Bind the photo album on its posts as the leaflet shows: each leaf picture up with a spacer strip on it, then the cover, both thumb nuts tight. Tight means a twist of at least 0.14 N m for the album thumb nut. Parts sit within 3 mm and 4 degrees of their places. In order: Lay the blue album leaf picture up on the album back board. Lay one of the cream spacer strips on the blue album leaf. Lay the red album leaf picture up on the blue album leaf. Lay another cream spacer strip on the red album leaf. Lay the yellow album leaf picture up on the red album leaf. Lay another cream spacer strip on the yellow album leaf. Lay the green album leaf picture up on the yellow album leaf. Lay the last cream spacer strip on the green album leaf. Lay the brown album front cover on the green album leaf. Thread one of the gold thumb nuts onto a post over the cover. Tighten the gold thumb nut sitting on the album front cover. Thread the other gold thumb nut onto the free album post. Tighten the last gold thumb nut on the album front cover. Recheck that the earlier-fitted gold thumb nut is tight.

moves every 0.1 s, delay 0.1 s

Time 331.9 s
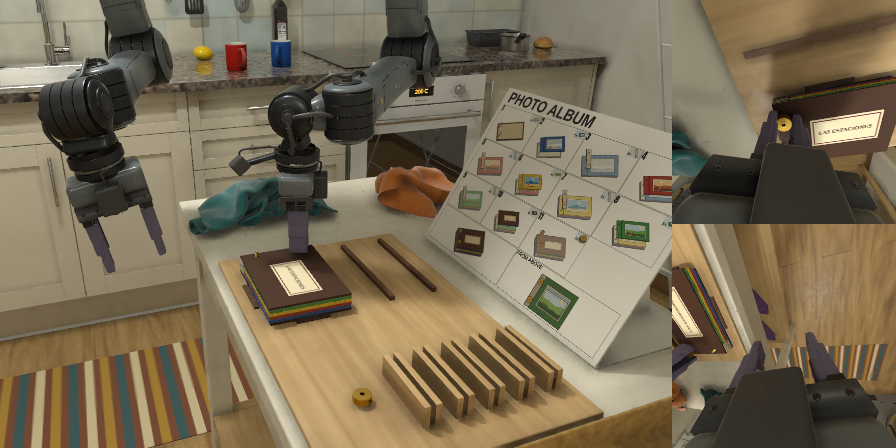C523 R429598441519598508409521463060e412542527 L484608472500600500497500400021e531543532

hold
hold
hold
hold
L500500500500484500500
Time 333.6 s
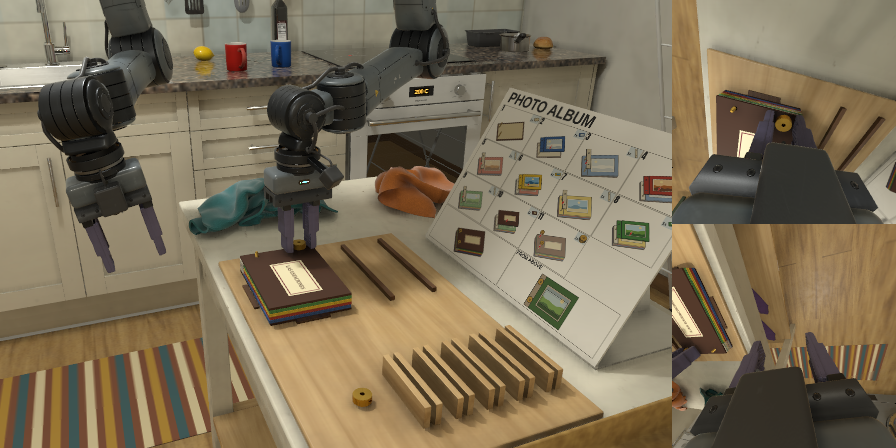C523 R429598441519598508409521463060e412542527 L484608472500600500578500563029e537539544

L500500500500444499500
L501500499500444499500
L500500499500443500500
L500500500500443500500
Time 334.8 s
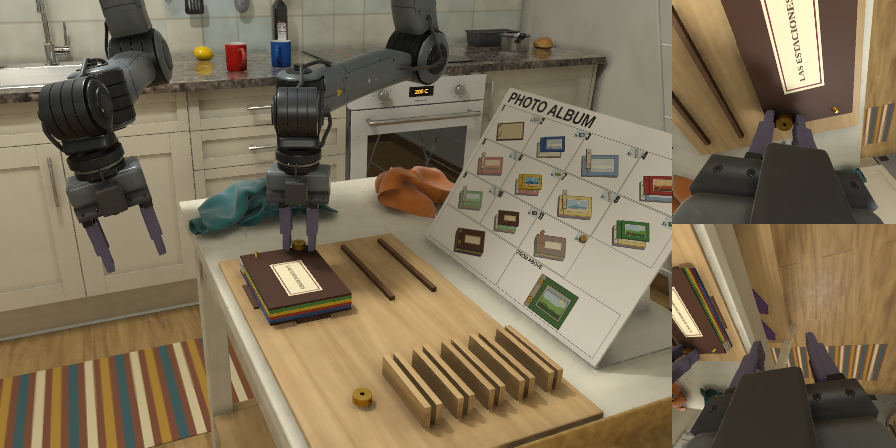C523 R429598441519598508409521463060e412543527 L484608472500600500401500484029e535542538

L500500500500443500500
L500500501500444500500e496501495
L500500500500444500500e500499499
L501500500501444500500e502499500
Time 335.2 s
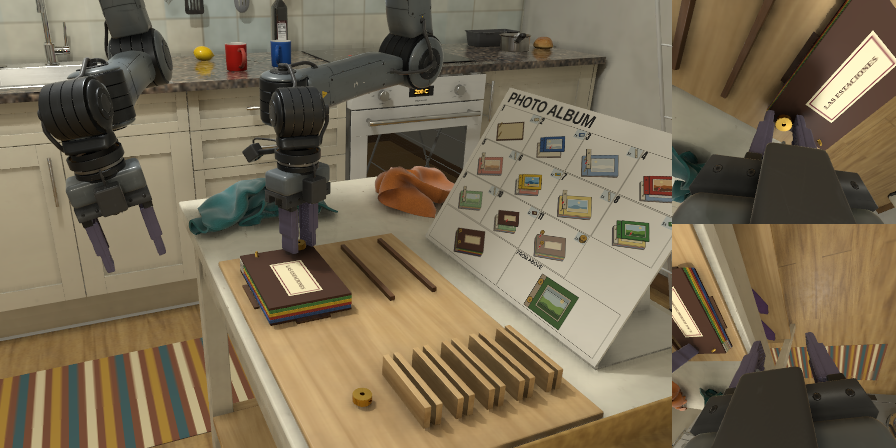C523 R429598441519598508409521463060e412543527 L484608472500600500449500414029e532542536

L500500500500443500500e501500499
L500500500500442500500e500500499
L500500500500443500500e500500500
L500500500500443500500e500499500
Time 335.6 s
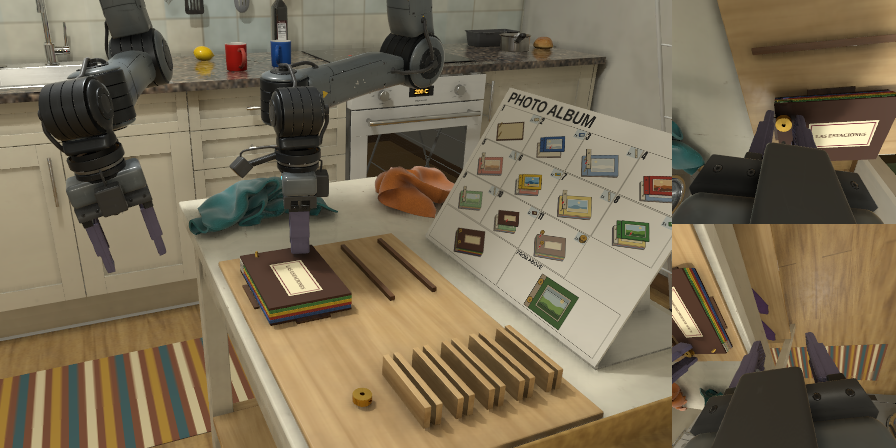C523 R429598441519598508409521463060e412543527 L484608472500600500533500406029e533542536

L500500500500443500500e500500500
L500500500500443500500e500500500
L500499500500444500500e499500498
L500499500500452500500
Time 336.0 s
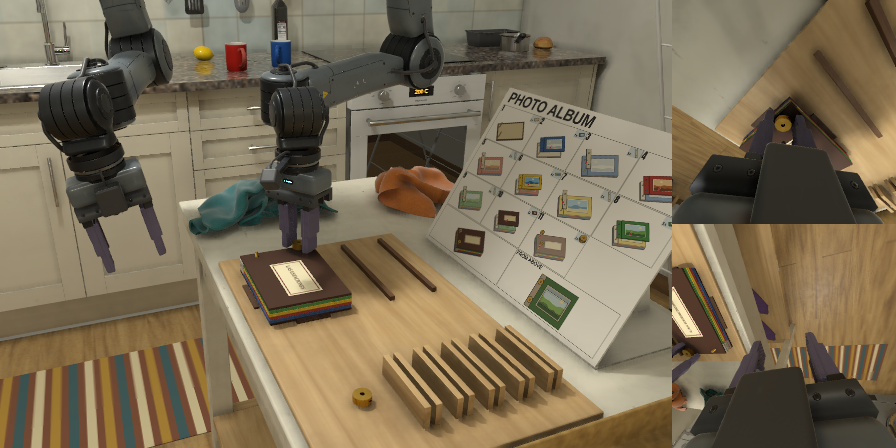C523 R429598441519598508409521463060e412543527 L484608472500600500589500455029e533542536

L499500500500462500471e498501498
L499500500500478500500
hold
hold
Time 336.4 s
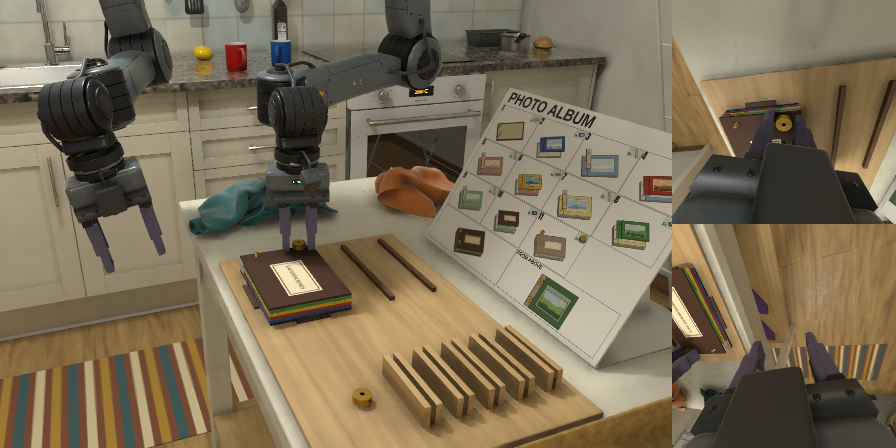C523 R429598441519598508409521463060e412543527 L484607472500600500599500511029e532543535

hold
hold
hold
hold
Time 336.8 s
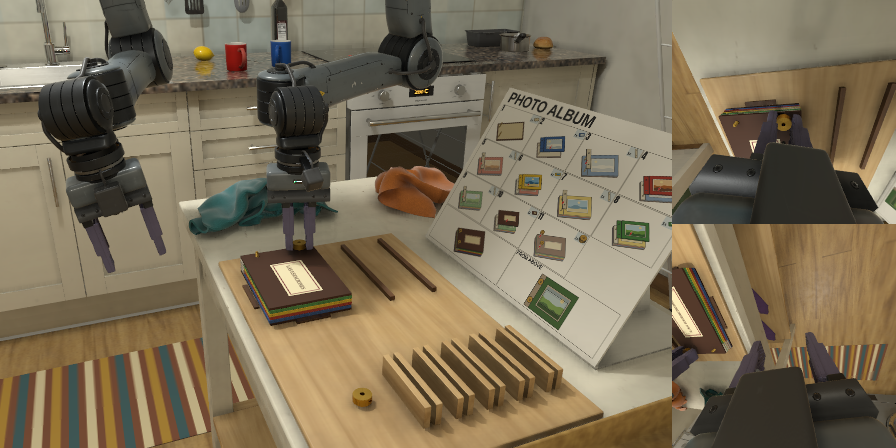C523 R429598441519598508409521463060e412542527 L484607472500600500599500511021e532543535

L500501500500515500500
L500501500500532500500
L500501500500545500500
L500501500500553500500
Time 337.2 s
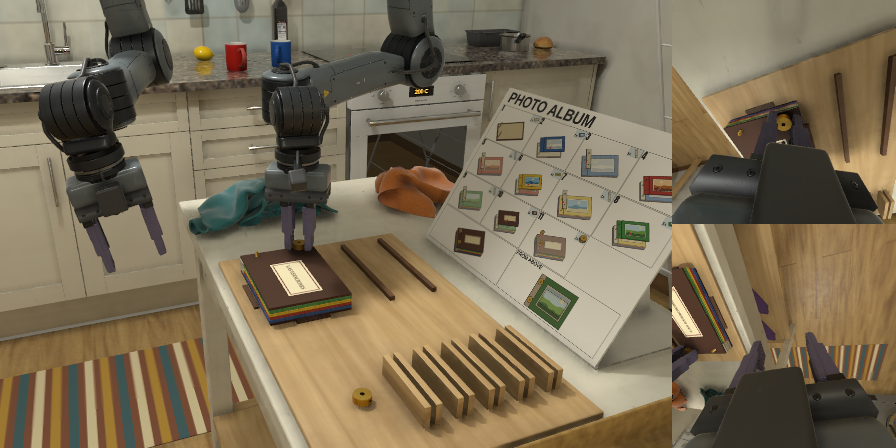C523 R429598441519598508409521463060e412542527 L484607472500600500595500469021e534542537

L500501500500556500500
L500500500500557500500
L500501500500557500500
L501501500500557500500
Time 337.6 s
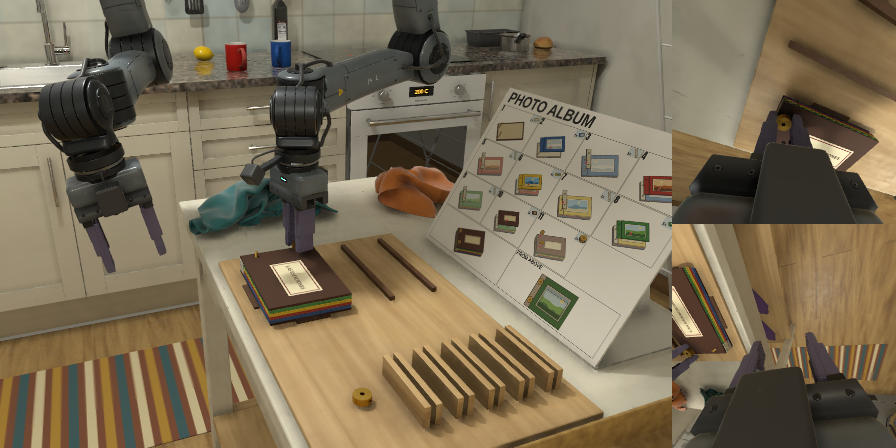C523 R429598441519598508409521463060e412542527 L484607472500600500539500408021e537541540

L501501500500557500500
L501501500500556500500
L500501500500556500500
L500501501500556500500
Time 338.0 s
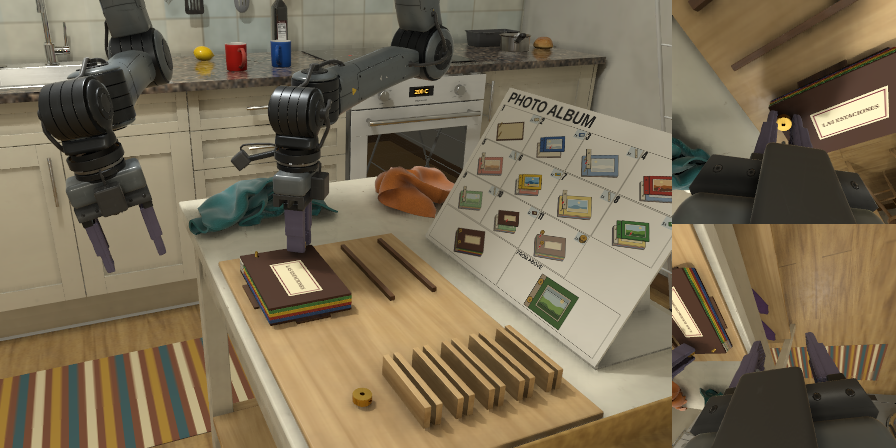C523 R429598441519598508409521463060e412542527 L484607472500600500455500411021e538540542

L500501501500557500500
L501501501500556500500
L501501501500556500500
L501501501500556500500
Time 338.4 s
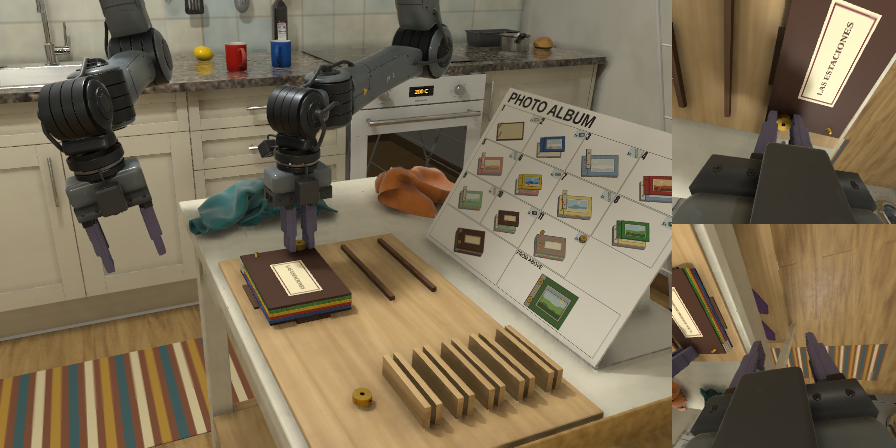C523 R429598441519598508409521463060e412542527 L484607472500600500403500477021e538539544

L500501500500556500500
L500501500500556500500
L500501500500556500500
L501501500500556500500
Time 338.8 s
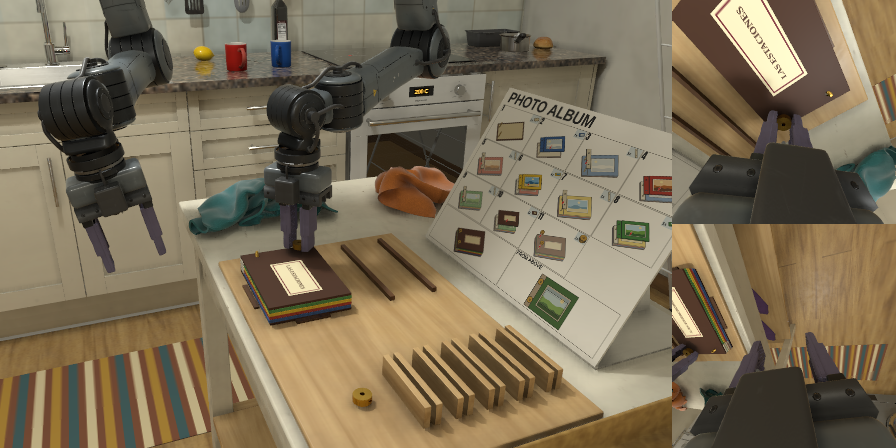C523 R429598441519598508409521463060e412543527 L484607472500600500419500559021e537540543

L501501500500556500500e492504491
L501501500500556500500
L501501500500556500500
L501501499500556500500
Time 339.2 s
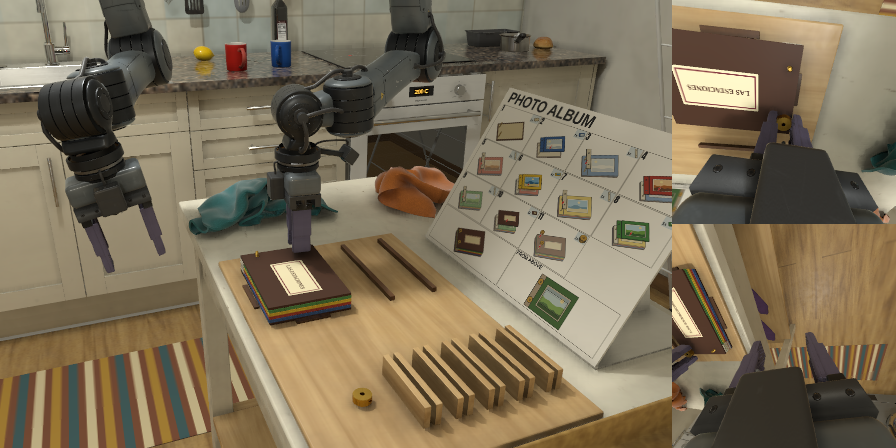C523 R429598441519598508409521463060e412543527 L484607472499600500493500600021e534541539

L501501499500555499500
L501501499500555499500e499502491
L501501499500556500500e502500496
L501501499500556500500e502500497
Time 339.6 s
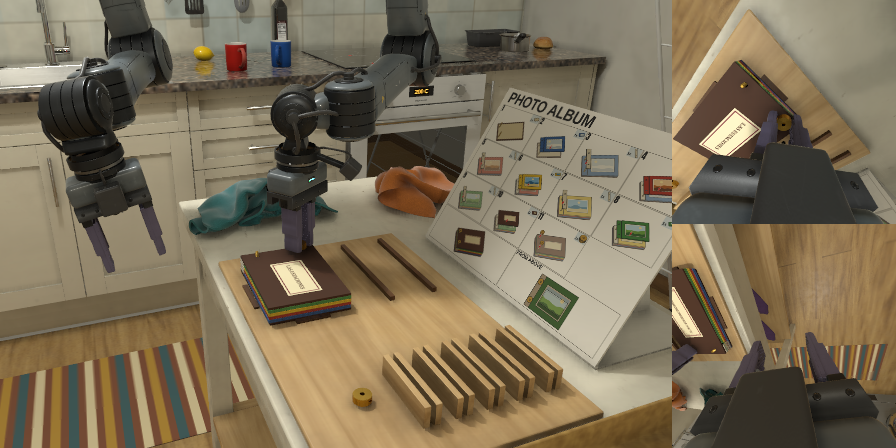C523 R429598441519598508409521463060e412542527 L484607473500600500563500578021e532542536

L501501499500556500500e501501498
L501501499500556500500e502501499
L500501499500556500500e503500499
L500501499500556500500e504500499
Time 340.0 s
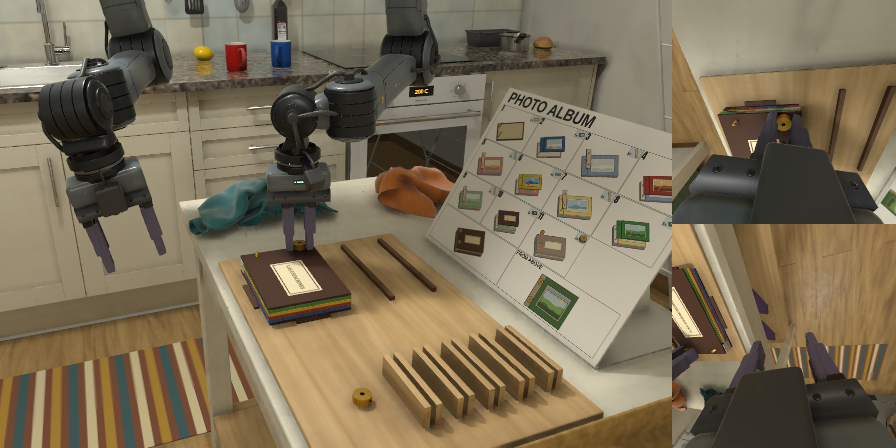C523 R429598441519598508409521463060e412542527 L484608473500600500600500492021e532542536

L500501499500556500500e503500499
L500501499500555500500e502501498
L500501499500556500500e501501497
L500501499500555500500
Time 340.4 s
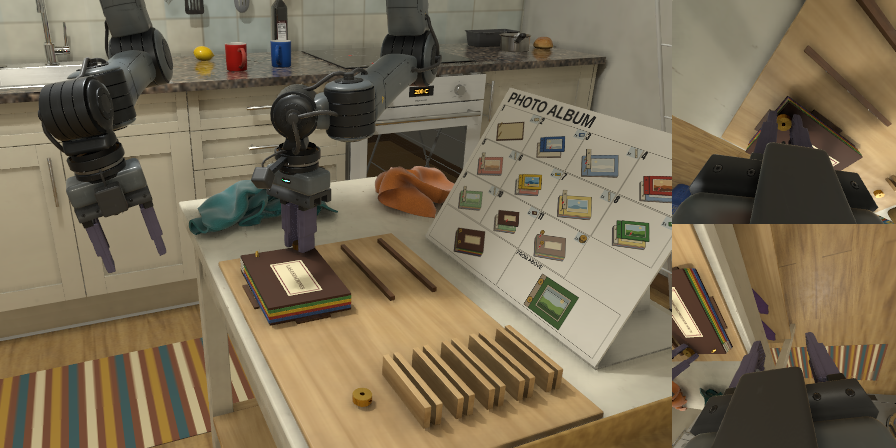C523 R429598441519598508409521463060e412542527 L484608472500600500559500419021e532542536

L500501499500547500500e500501494
L500501499500537500510
L500500500500522501508
hold
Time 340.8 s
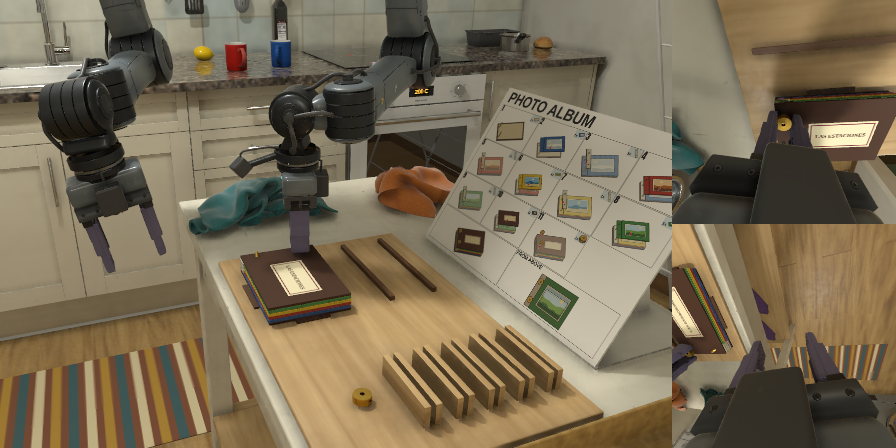C523 R429598441519598508409521463060e412543527 L484608472500600500506500400021e531543534

hold
hold
hold
hold
hold
